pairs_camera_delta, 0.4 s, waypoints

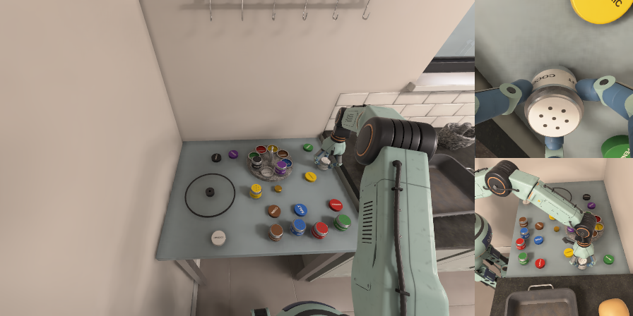R 417 20 863, 1 67 74, -54 -62 57, 43, tips 0 -29 145, 26 15 145, -25 15 145. Base. Camera 692, 0 -68 -74

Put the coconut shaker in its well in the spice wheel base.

position x=-28 y=-26 z=-35 grip=-15 thumb thumb_x=+0 thumb_y=+30 thumb_z=-15 index index_x=-35 index_y=-20 index_z=-23 middle middle_x=+36 middle_y=-21 middle_z=-24 | base forward=+0 left=+0 turn_left=+0.0
